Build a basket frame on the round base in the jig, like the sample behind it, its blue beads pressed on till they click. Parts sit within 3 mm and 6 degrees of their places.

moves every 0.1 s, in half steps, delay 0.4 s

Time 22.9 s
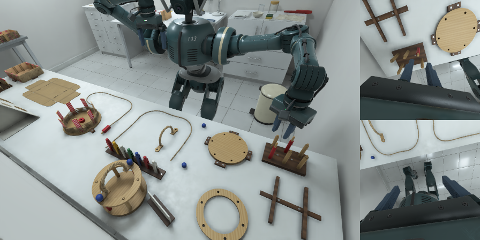C544 R462581459500600501412500547110e403540504 L577622350500600500448500585032e603569420

L501558490
L501570490
L500572494
L500568497
L500554500
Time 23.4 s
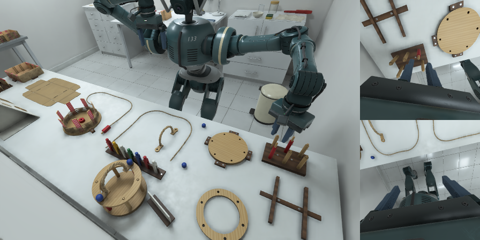C544 R462581459500600501412500547110e403540504 L576629348500600501448500586032e602571419

L500540500
L500522500
hold
hold
L500500500499500499468
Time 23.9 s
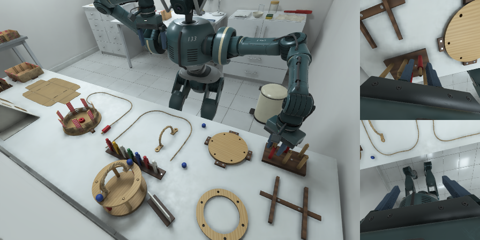C544 R462581459500600501412500547110e403540504 L577644348500600501448499586032e602575417

L500500500
L500500500500500500500
hold
hold
hold
